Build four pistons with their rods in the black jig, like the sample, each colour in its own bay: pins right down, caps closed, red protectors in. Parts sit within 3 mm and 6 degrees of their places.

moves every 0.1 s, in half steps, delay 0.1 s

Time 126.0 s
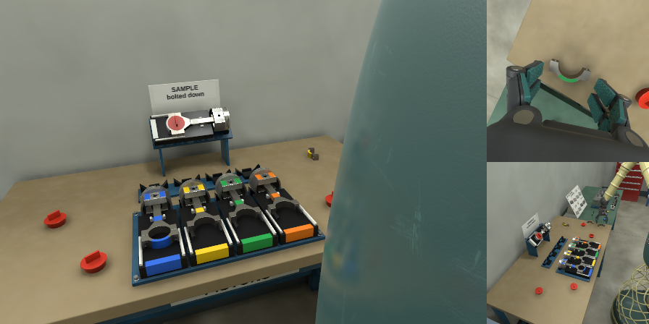C524 R618609444500600500438500579088e649443401

R498524499
hold
R499500497
hold
R497500501500498500478
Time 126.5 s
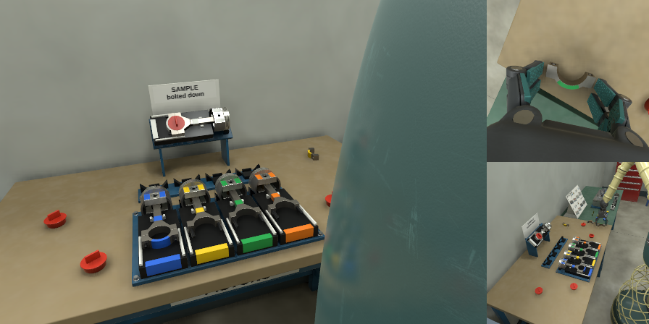C524 R618612444500600500438500579088e646445404

hold
hold
hold
hold
hold
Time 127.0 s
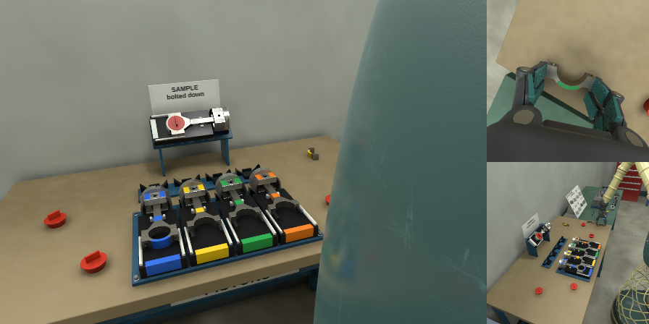C524 R618613444500600500437500578075e647445404

R492474494500504500500
R477450488500508500500
R450446475501518498500
R423456461501526498500
R409468458500532500500
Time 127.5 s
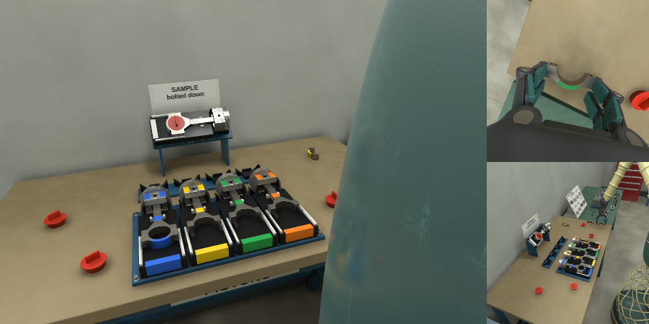C524 R608603440500600501448500586075e634434400

R408478457499536502500
R411486458499540502500
R417492461499542502500
R417494461497544501500
R413492459497546501500
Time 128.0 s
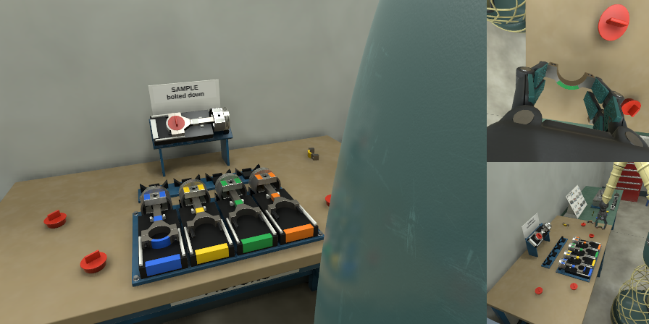C524 R584599428501600500484500599075e602425400

R413490459499548502500
R415490460499548502500
R417492461499548502500
R418492463499548502500
R417492461499548502500
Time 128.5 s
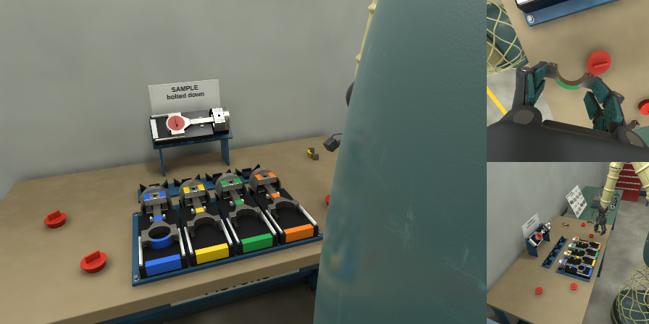C524 R563597418501600500526500597075e579422396

R417492461499548502500
R416492462499548502500
R414490462498548504500
R412490461498546504500
R412490461499544502500
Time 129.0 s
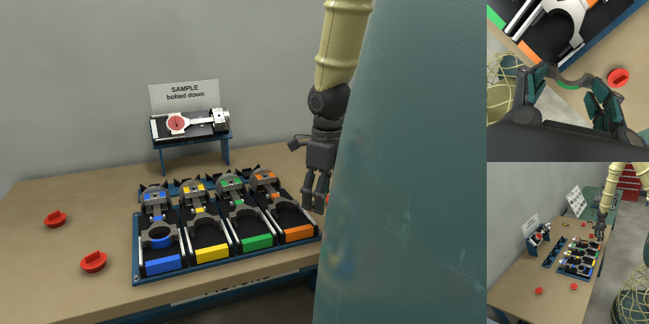C524 R540595407501600500566500575075e557420385

R410492460499544502500
R410492460499542502500
R409494459499538502500
R409500459499534502500
R416512462499528502500
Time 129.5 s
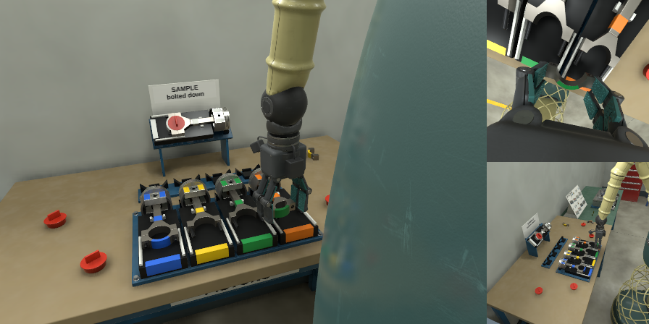C524 R513594394501600500591499541075e532421367

R429522468499522502500
R458524482
R484518496
R497510501
R499502502499502502500
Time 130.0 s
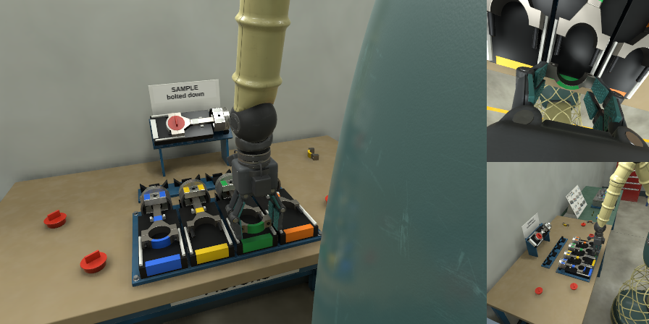C524 R504600390500600500595500532075e523425365

hold
hold
hold
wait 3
R501500498
R503500499
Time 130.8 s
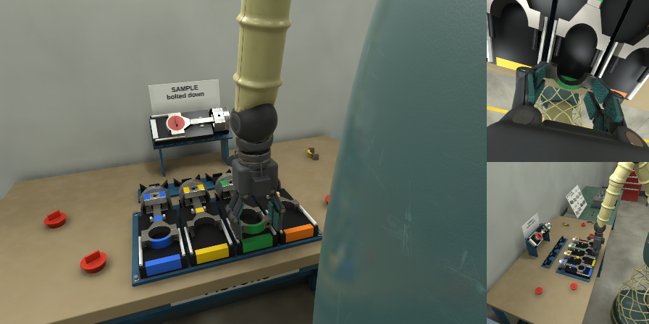C524 R503600389500600500595500531075e524425365

hold
hold
hold
R498510506
R496520509502498501500
R497518507
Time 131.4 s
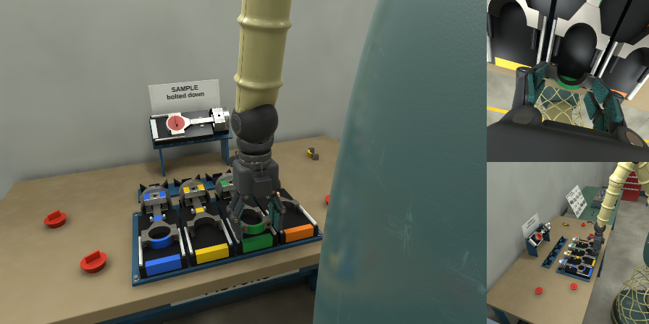C524 R503601390500600500595500531075e523426366

R498508506
R496502509500500500500
R496502516
R493500523
R490500528
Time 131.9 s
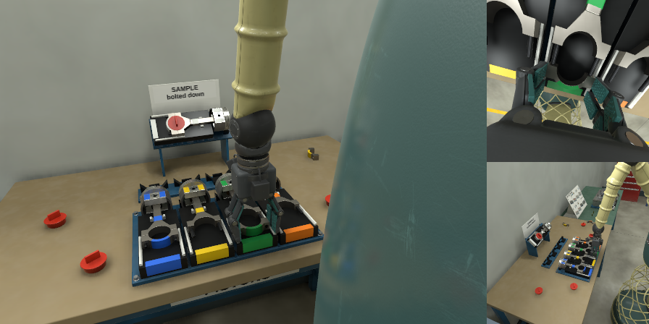C524 R502603393500600500595500532075e522429369

R493500527
R493500523
R496500516
R498502506500500500514
R499502502500500500513
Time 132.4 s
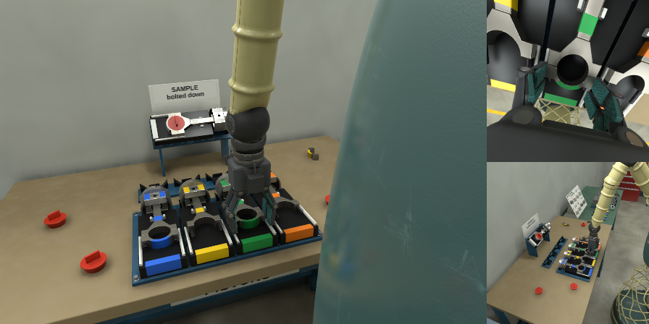C524 R500603399500600500595500532075e522430371

hold
hold
hold
hold
R502482501
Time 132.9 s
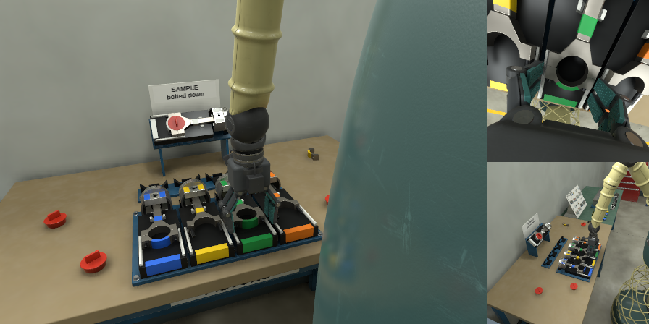C524 R500604399500600500595500532088e522430372

R509466504500498500500
R535472521500492500500
R565488541500484500500
R583498555500478500500
R590500560500474500500
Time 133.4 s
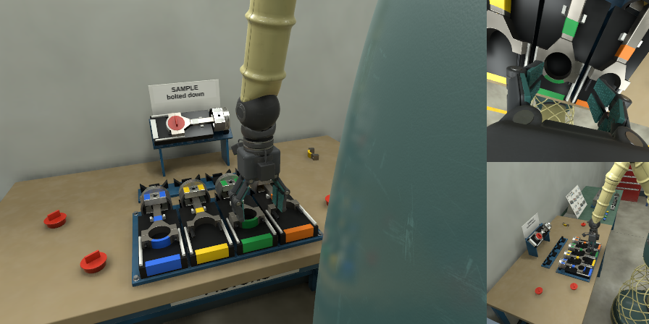C524 R510598406500600500592500540088e534425378

R591500558500470500500
R590502555501466498500
R591504558501464498500
R588504559503462499500
R587502556503462499500
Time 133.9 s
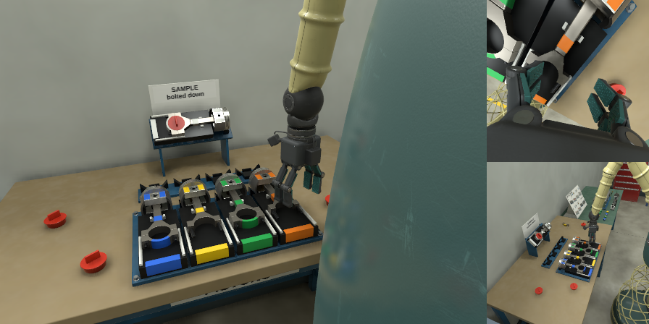C524 R532599421499600499577501564088e553426391

R588502554501460498500
R585502555501460498500
R586502558503460499500
R587502556503460499500
R585502555501460498500
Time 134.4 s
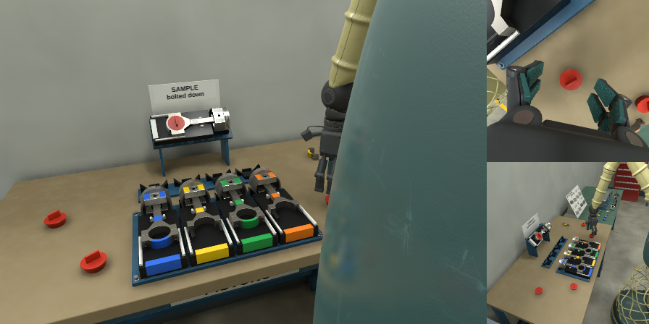C524 R559600438499600500544501590088e585429404

R585502555501460498500
R584502557503460499500
R587502556503462499500
R587500556501462498500
R588500559501464498500
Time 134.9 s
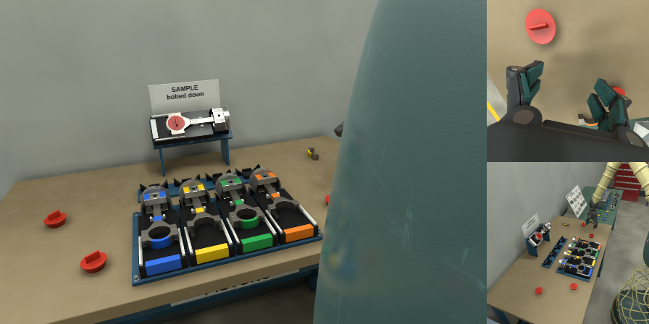C524 R583601454499600499507501600088e615435409

R588502559503468499500
R588504559503470499500
R587504556501474498500
R575506549501480498500
R558508537503486499500
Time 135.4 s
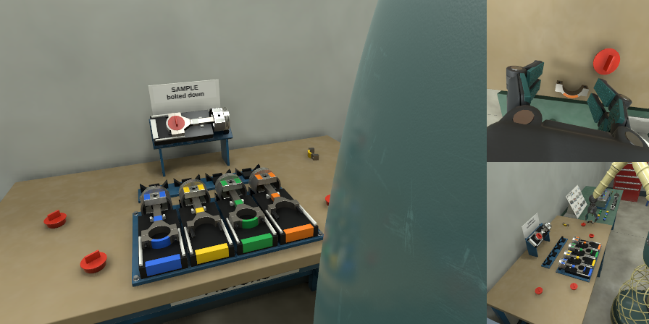C524 R605602468499600499480501598088e638444408

R534510523503492499500
R513510510
hold
R496500498501500498500
R498498499
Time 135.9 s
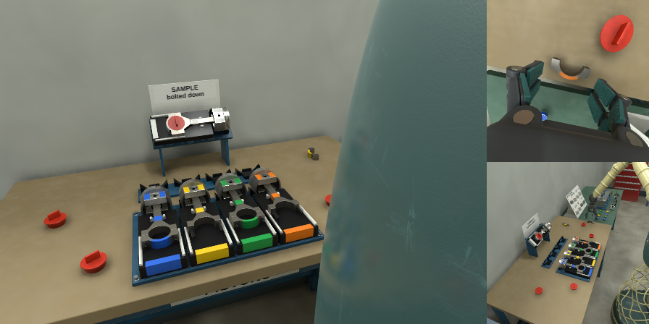C524 R614604474500600500473500596088e645450409

hold
hold
hold
hold
hold
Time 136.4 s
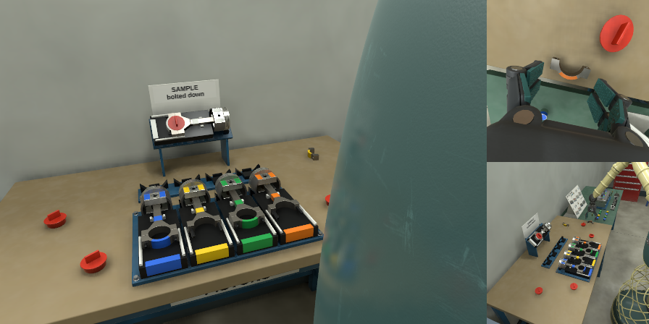C524 R614605474500600500473500596088e644450409

hold
R496498498
hold
hold
hold
R499522497
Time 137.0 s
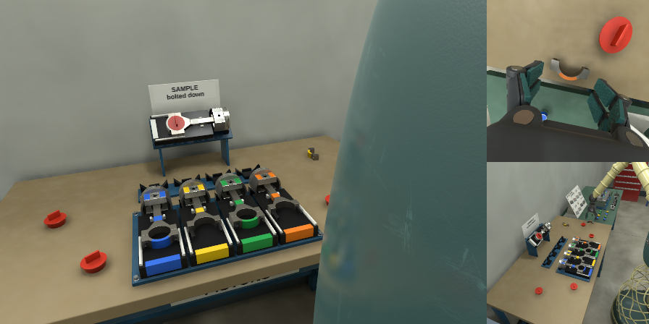C524 R614604474500600500473500596088e644449409

R496542498
R498540499500502500500
R500524500
R499508497e505510504
R499500497
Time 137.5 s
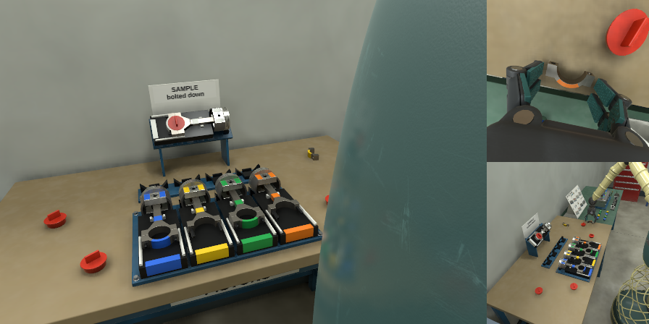C524 R613612474500600500473500596088e642454414

hold
R497498501500500500479
R498498499
hold
hold
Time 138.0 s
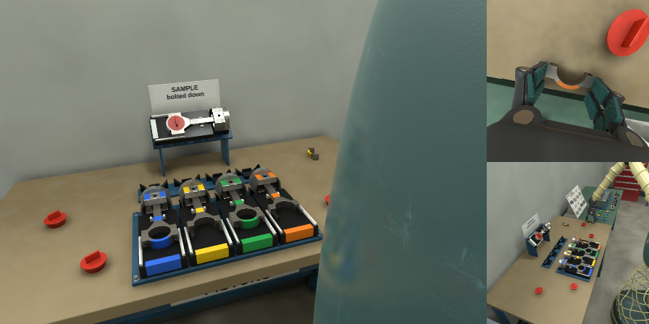C524 R613612474500600500473500596075e643454414

hold
hold
R484484487500504500500
R465468470500510500500
R443466450500518500500
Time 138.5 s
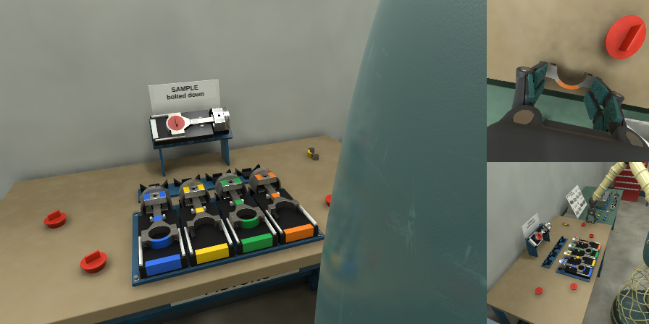C524 R610610471500600500477500597075e639450412

R426470434500526500500
R419476429498532499500
R417480428498536499500
R420482432500540500500
R426484434499542502500
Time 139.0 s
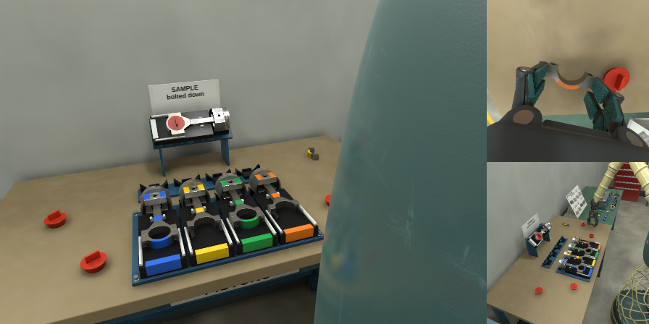C524 R589603453501600501509499600075e612435409

R431488438497542501500
R429488437497544501500
R423486435499546502500
R424484433499546502500
R426484434499544502500
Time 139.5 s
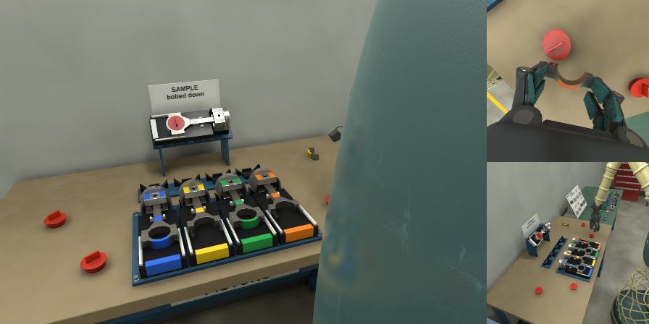C524 R571600437501600501546499589075e590428404

R429486437499544502500
R427486437499544502500
R423484435499542502500
R422484432497542501500
R422486432497540501500
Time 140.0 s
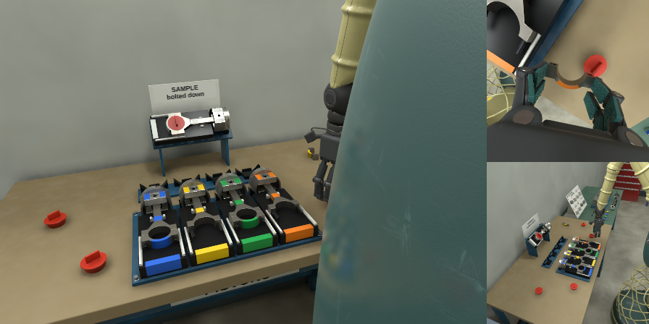C524 R548596417501600501581499559075e561421389

R422488432499536502500
R421492434499532502500
R427504437499528502500
R436516447499522502500
R461522468498512504500
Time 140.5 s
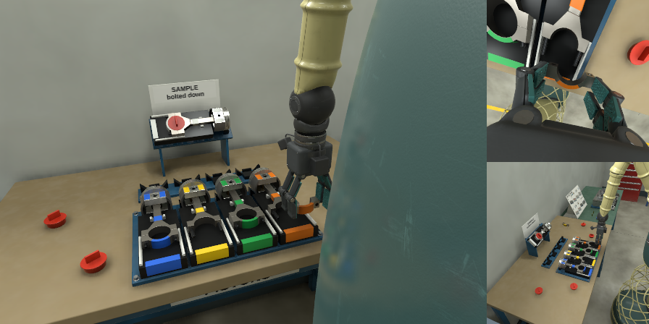C524 R531596400501600501594499534075e544420377

R485520489
R497512501
hold
R498498499
hold
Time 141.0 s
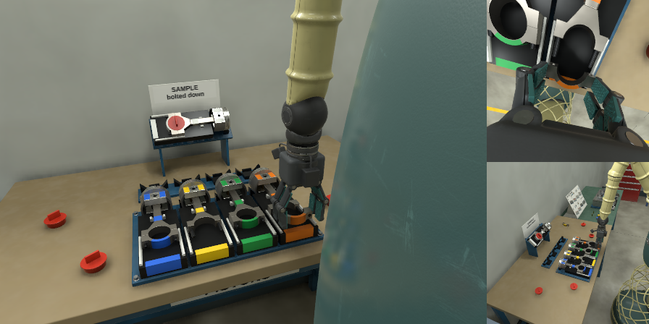C524 R527600398500600500595500531075e540423379

hold
hold
hold
hold
R500500500
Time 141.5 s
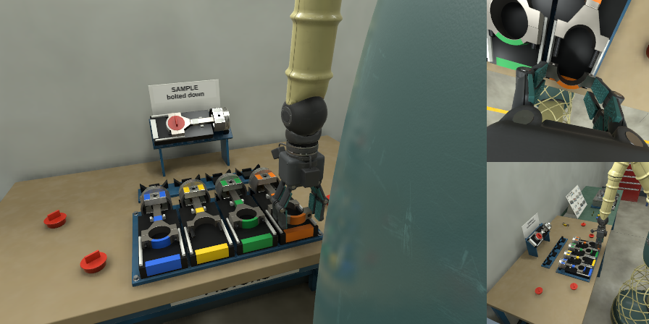C524 R527600397500600500595500531075e540423379

hold
hold
hold
R497508501
R496518505
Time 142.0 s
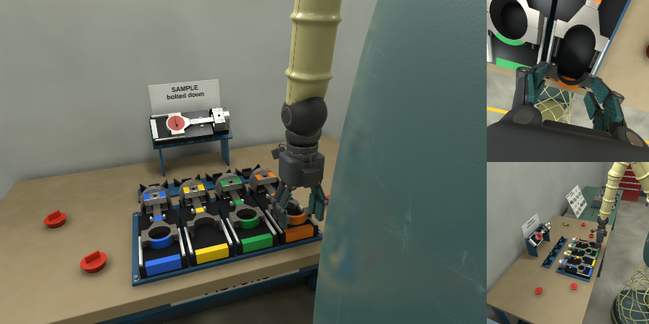C524 R527600398500600500595500531075e540423379

R498518506
R498510506
R496502509
R496502516
R493502523
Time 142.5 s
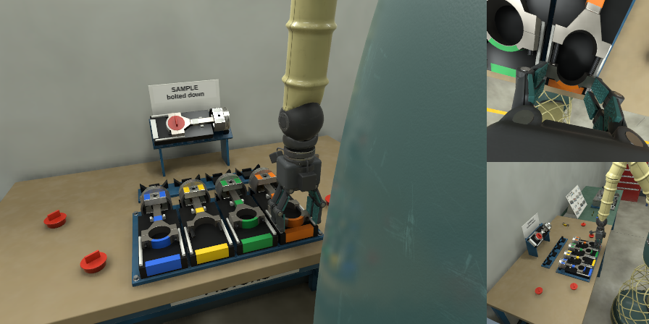C524 R526603400500600500595500531075e538426382

R490502528
R491502527
R492502525
R493502517
R498502506500500500514
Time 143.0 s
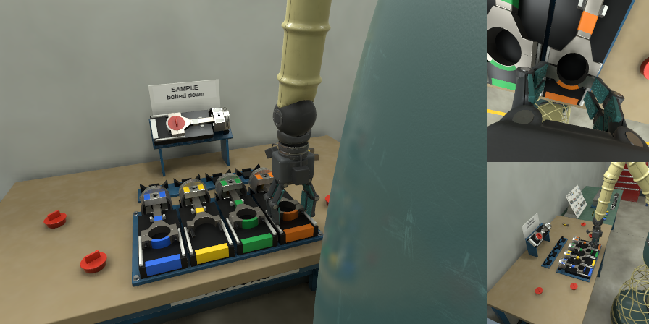C524 R524603407500600500595500531075e538427383

R499502502500500500513
hold
R500500500
hold
hold
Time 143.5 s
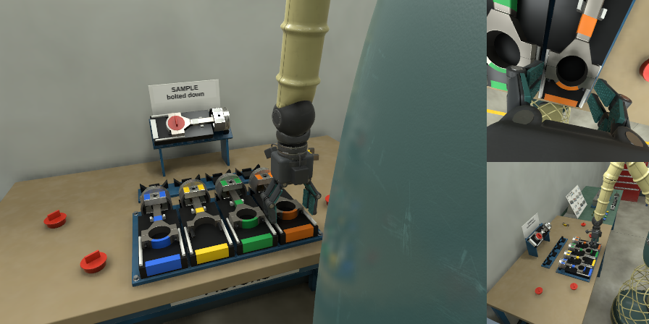C524 R524603407500600500595500531088e538428384

R502480510500496500500
R507464525500492500500
R516472555500478500500
R524490582500462500500
R528502594500452500500
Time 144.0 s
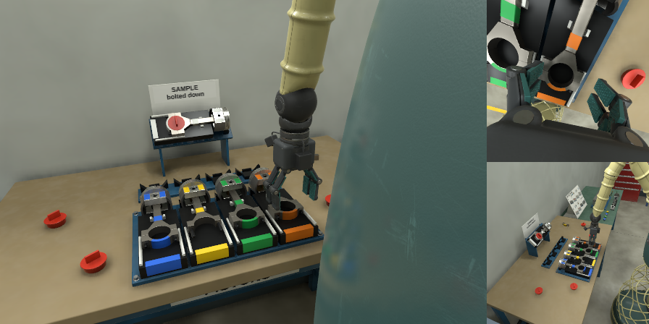C524 R526598415500600500590500543088e543425384

R526502593500446500500
R526500587503444499500
R523500584503442499500
R523502584501442498500
R524504586500442500500
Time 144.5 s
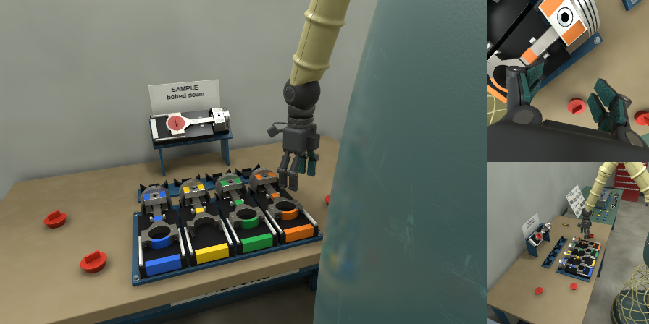C524 R533598441500600500555500583088e560430399

R526504587502442501500
R526502587502444501500
R525502591503448499500
R527502596503454499500
R528502603502468501500
